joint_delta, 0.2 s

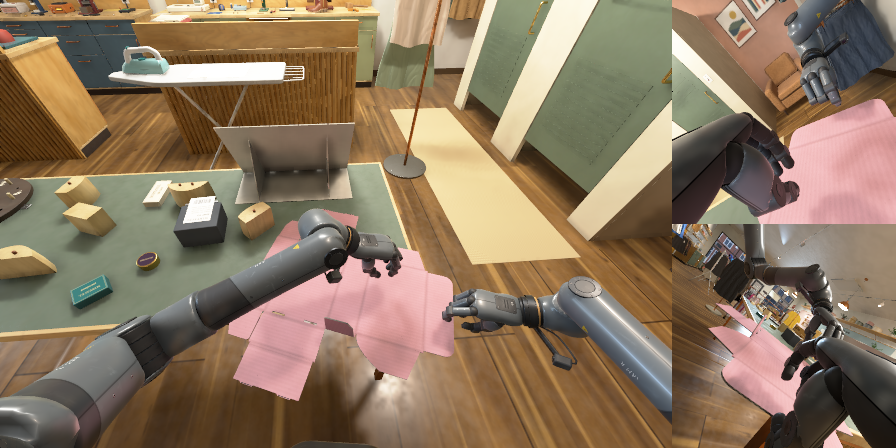R joints -10 57 -6 103 124 -65 -88, 415 -259 23, 12 51 -85, 19 83 52, 24, tips 17 18 108, 26 74 109, 6 44 75, -13 40 67. L joints 33 28 -49 106 58 -52 -18, 505 -94 81, 6 -25 -97, -23 94 -26, 16, tips 17 -31 123, 25 -63 125, 6 -63 124, -14 -63 121. Torso joints 669. Base. Head 3 46. Camera 131 4 626, 70 3 -72, 5 -100 0

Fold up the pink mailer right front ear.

R510480482476485500483501t500500500i500501499m500500500r500500500 L485486514445601577364501t500500500i500500500m500499500r500499500 B500500500
